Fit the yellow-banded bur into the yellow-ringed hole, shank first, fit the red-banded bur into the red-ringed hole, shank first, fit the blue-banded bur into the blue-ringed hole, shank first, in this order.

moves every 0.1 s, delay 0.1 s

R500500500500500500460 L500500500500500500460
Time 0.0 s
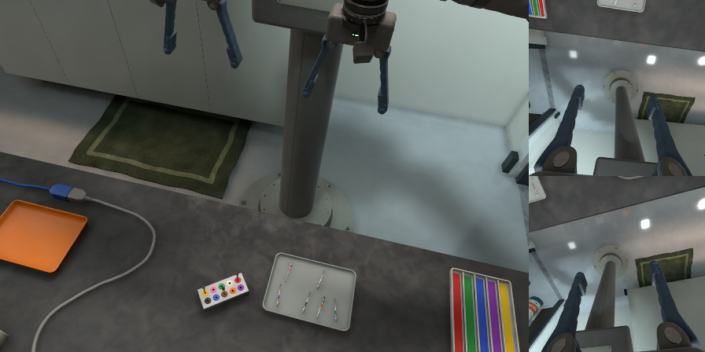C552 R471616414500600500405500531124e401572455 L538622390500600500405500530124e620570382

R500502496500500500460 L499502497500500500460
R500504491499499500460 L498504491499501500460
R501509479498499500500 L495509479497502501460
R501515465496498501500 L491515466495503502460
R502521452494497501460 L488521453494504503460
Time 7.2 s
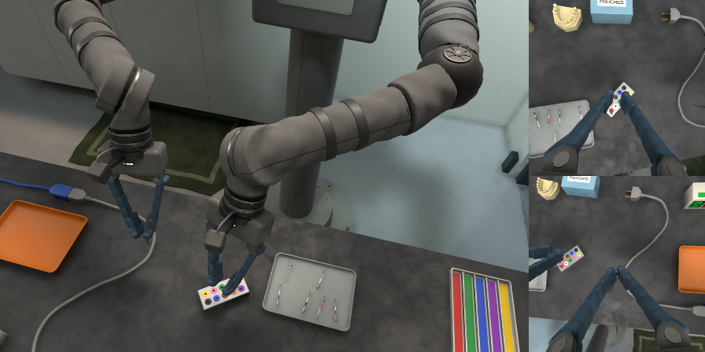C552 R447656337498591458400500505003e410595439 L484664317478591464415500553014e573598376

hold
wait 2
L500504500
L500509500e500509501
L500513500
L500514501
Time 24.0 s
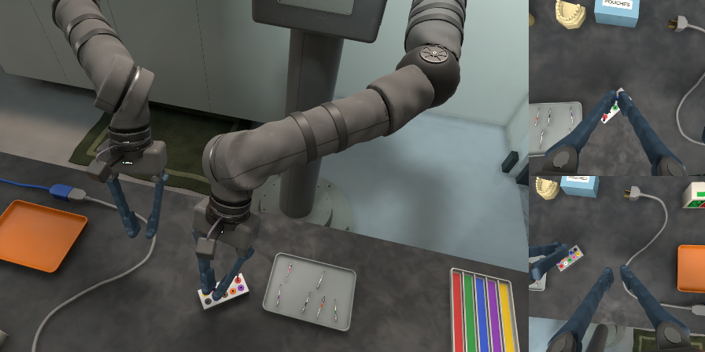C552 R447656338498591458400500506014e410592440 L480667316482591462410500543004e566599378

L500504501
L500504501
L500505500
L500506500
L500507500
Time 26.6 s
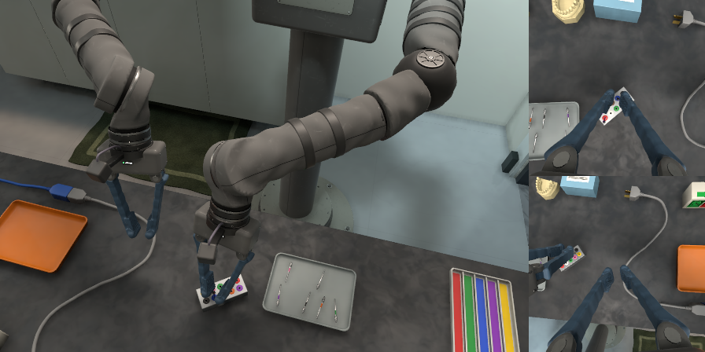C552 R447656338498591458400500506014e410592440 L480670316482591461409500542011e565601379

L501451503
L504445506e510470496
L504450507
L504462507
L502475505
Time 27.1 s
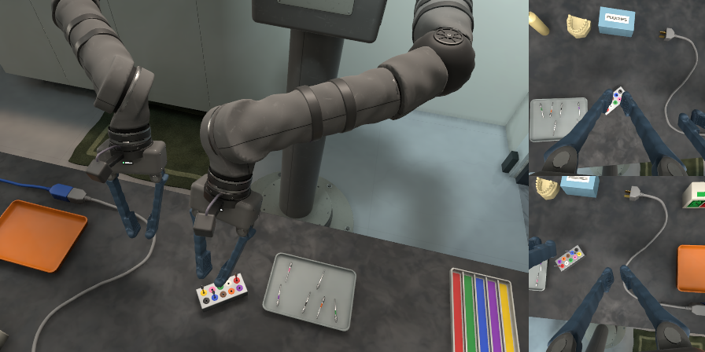C552 R447656338498591458400500506014e410592440 L481652318482590461409500542016e569591377

L501486503
hold
hold
hold
hold
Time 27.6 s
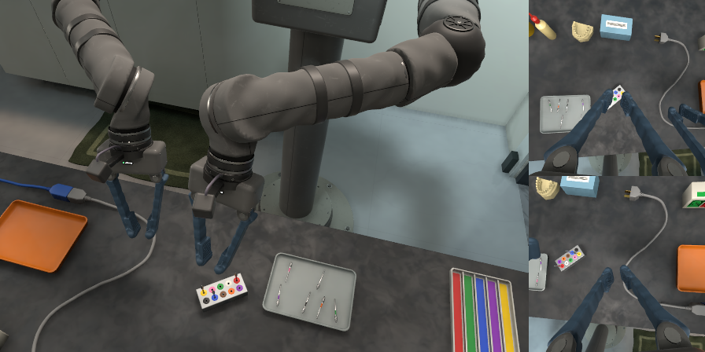C552 R447656338498591458400500506014e410592440 L481646319482591461409500542016e570587377

hold
hold
hold
hold
hold
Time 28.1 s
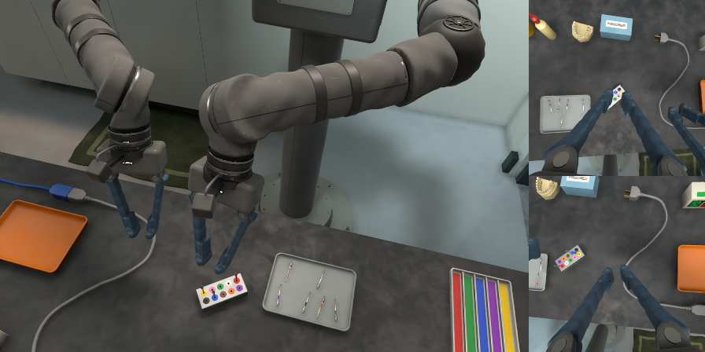C552 R447656338498591458400500506014e410592440 L481646319482591461409500542016e569587377

hold
hold
hold
hold
hold
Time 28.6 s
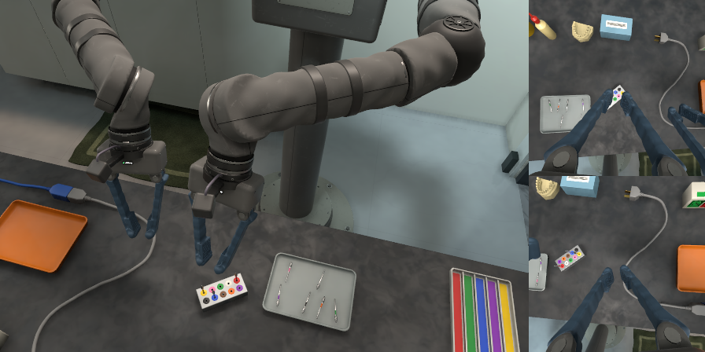C552 R447656338498591458400500506014e410592440 L481646319482591461409500542016e569587377

done
